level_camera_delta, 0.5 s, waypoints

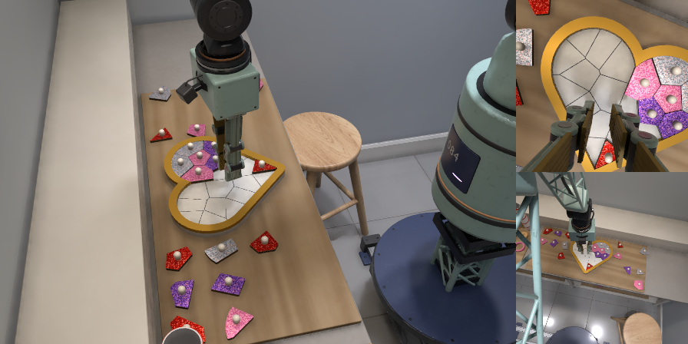R -62 696 741, 0 100 1, -42 -1 91, 24. Base. Camera 783, -1 70 72, 100 1 0

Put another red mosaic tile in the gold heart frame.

R564510369500494500500 B500500500
